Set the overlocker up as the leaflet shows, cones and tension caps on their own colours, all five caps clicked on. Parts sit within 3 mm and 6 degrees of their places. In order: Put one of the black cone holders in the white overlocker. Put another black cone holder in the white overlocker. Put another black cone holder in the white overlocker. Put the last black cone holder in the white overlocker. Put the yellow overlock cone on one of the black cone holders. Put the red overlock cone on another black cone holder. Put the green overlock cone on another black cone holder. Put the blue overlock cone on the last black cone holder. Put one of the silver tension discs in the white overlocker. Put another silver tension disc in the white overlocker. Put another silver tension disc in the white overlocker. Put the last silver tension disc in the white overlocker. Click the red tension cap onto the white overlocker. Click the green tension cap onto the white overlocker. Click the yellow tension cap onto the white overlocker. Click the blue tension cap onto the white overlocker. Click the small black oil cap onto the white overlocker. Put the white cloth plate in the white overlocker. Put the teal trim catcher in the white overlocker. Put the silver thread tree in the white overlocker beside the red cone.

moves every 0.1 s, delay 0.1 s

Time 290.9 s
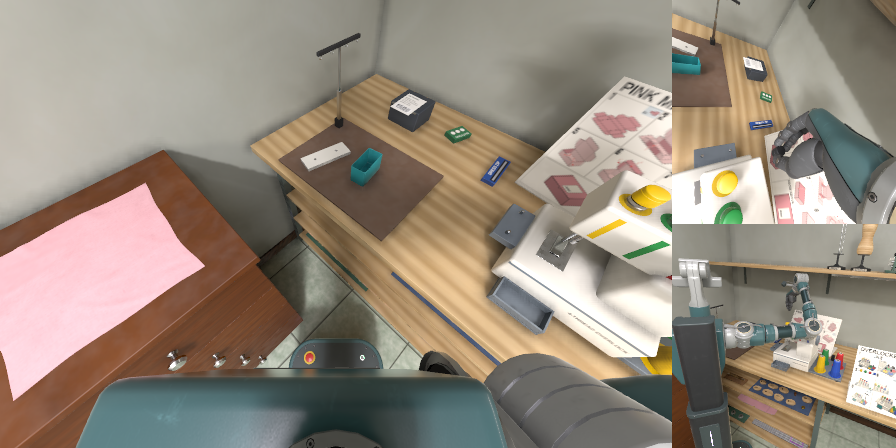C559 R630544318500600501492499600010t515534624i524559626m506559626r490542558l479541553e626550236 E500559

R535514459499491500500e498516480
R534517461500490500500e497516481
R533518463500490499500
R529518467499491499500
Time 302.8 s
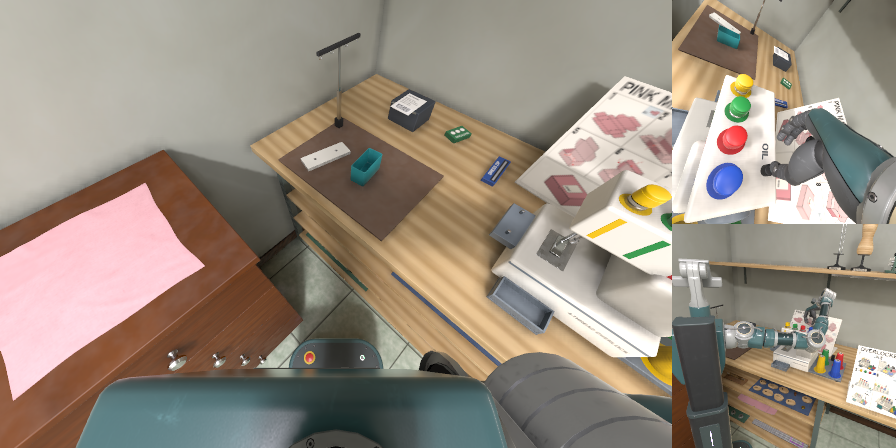C559 R655563295500600500465500594034t515522625i524571625m507572626r490540565l478539559e624560222 E500559

R498512499
R499517500e498508495
R501522500t501500500
R502523500
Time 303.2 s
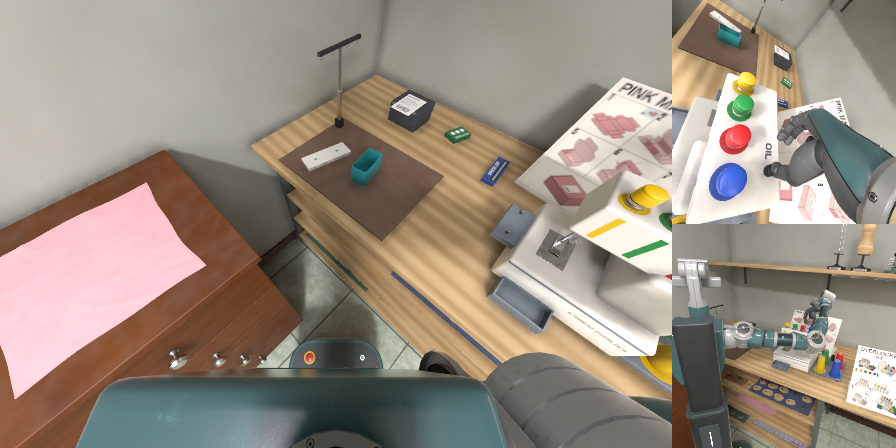C559 R656565295501600500465500594034t513522624i524571625m507572626r490540566l478539559e625561221 E500559

R504521501t504500501
R504513501
R503504500t505500502
R502497499t504501502
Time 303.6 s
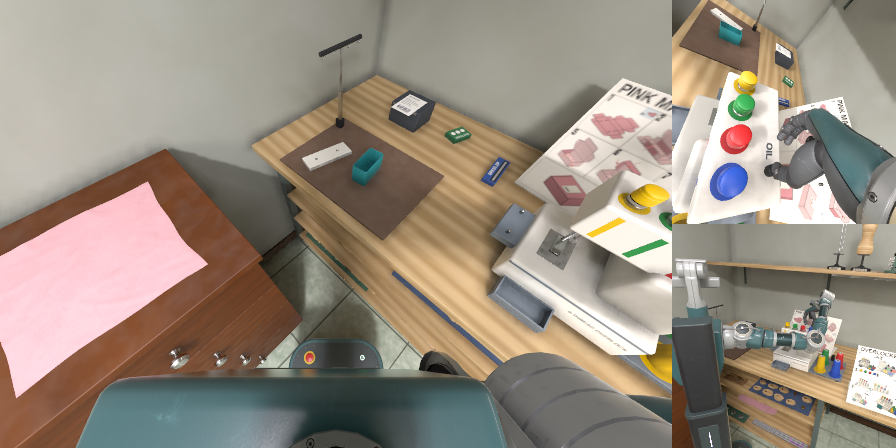C559 R656565296502600498465502594035t513522623i524571625m507572626r490540566l478539559e625561223 E500559

R500491498
R499490492
R501492487t499500500
R503499484t498500499
